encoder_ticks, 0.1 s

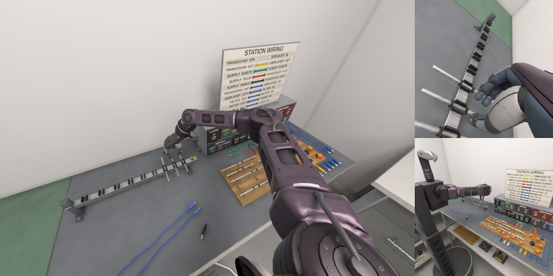R joints 86 39 -99 78 117 -51 -51, 556 -104 984, 1 -1 -100, 23 97 -1, 18, tips 13 24 105, 20 55 105, 5 55 106, -9 34 55, -18 34 49. Torso joints 729. Base. Head -28 42. Camera 126 -41 1457, 65 -35 -67, -47 -88 0
3027,2494,923,2931,3378,1465,1471,18,13,24,105,20,55,105,5,55,106,-9,34,55,-18,34,49,729,0,0,2048,1729,2527

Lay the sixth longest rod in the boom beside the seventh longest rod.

3070,2635,852,3105,3253,1583,1682,19,13,23,105,20,55,106,5,54,106,-9,34,55,-18,33,50,731,0,0,2048,1730,2527
